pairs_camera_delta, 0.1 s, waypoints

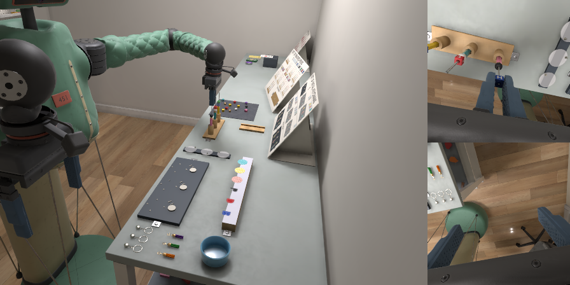R -259 96 495, -5 87 49, -23 46 -86, 110. L -6 -176 1350, -5 87 49, -24 46 -85, 12. Base. Camera 1526, 4 -87 -48

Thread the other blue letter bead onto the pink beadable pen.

R: position x=+0 y=+0 z=+0 rotation rx=+0.0 ry=+0.0 rz=+0.0 | L: position x=-1 y=+7 z=+3 rotation rx=+0.1 ry=-0.4 rz=-0.1 grip=-3 | base forward=+0 left=+0 turn_left=+0.0
